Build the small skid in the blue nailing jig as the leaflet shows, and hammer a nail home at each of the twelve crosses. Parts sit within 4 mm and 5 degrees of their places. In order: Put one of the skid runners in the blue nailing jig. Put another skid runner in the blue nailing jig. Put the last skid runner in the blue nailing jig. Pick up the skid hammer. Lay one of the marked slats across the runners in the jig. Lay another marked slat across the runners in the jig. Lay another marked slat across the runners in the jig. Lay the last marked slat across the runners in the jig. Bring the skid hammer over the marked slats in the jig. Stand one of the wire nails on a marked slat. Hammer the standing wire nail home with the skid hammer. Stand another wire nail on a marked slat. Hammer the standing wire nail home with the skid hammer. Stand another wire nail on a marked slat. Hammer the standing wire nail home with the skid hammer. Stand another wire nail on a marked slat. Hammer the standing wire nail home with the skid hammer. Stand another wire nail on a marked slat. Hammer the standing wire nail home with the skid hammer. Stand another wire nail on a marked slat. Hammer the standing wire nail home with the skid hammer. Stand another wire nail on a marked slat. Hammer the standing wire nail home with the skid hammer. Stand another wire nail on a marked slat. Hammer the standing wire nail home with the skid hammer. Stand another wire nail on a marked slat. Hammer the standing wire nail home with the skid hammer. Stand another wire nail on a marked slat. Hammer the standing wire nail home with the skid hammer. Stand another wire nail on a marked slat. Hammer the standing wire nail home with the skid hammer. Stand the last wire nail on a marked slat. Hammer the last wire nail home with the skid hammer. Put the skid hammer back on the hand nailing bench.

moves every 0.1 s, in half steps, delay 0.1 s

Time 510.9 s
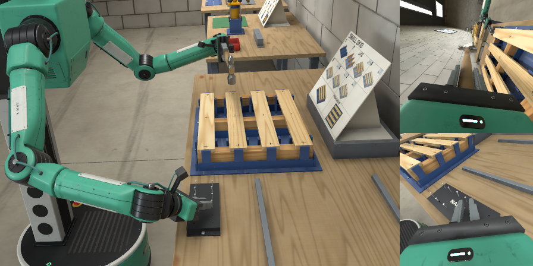C527 R496678493565545561568500427014e376645498 L519625667505496400500600496032e427652729

Le506498494
hold
hold
L498494500
L502520498500500500500
L508650488542500501500
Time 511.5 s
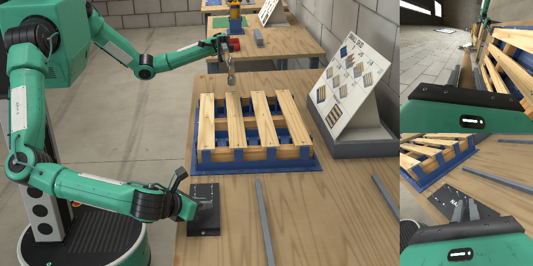C527 R496678493565546561568500427014e376645498 L520625667505497400500600497032e427651729

L508740484572500502500
L498552500512498502500
L490346516456500501500
L496464508502500500500
L500654492556500500500
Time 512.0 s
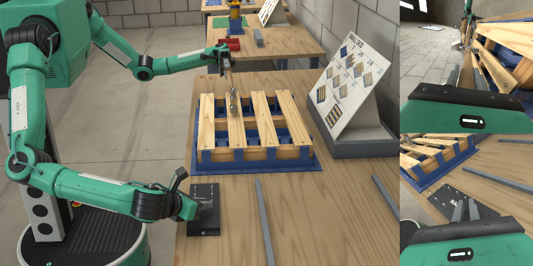C527 R497678493565546561568500427014e376645498 L521638666506506400499600506034e427652729

L496552502514500504500
L492342518452500499500
L496466506498500500500e506490514
L500656490556500500500e505486526
L496550504514500502500e500498510
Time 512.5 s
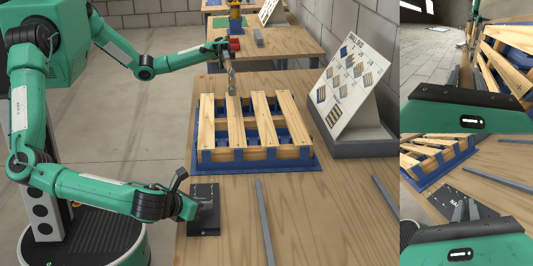C527 R497678493565545561568500427014e376645498 L521639665506510401500599510032e427651730

L491318520444500498500e510502484
L489312522450500497500e512498486
L490412512476500499500e510496492
Le504498494
L500494504496500500500e506498494
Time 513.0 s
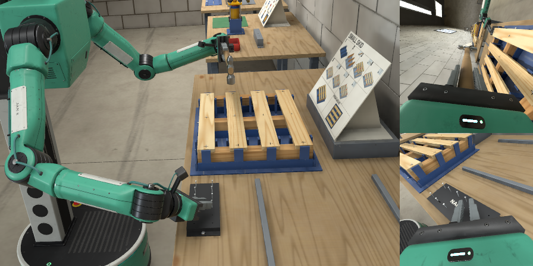C527 R496678493565545561568500427014e376645498 L520625667505496400500600496032e427652729

Le506498492
hold
hold
L502496500492500500500
L508522496500500502500
